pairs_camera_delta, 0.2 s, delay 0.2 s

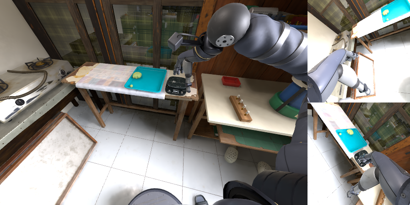R 109 -88 434, 0 70 72, -23 -70 68, 96, tips 15 -12 123, 21 106 124, 4 106 125, -13 107 122, -28 104 102. L -446 62 163, 0 70 72, 23 70 -68, 96, tips 15 12 123, 21 -106 124, 4 -106 125, -13 -107 122, -28 -104 102. Base. Head -13 46. Camera 592, 0 -70 -72

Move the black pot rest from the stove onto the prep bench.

R: position x=+1 y=+0 z=+1 rotation rx=-0.1 ry=-0.1 rz=+0.0 | L: position x=+1 y=-1 z=+2 rotation rx=-0.2 ry=+0.0 rz=+0.0 | base forward=+98 left=-10 turn_left=-12.0 | head pan=+0.1 tilt=+0.0
